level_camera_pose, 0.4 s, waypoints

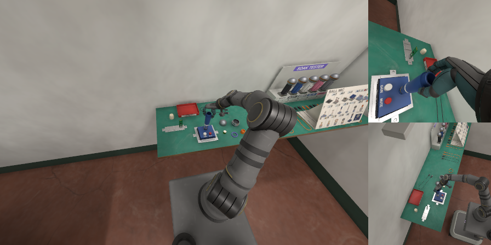R 158 589 539, 0 100 0, -79 0 61, 35, tips 12 13 105, 20 61 105, 6 61 106. Base. Camera 1557, 0 78 63, 100 0 0
R539647385500600500421500561035t500500500i500500500m500500500 B500500500

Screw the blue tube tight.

R540648384501600499487501599021t501510499i500496500m500495499
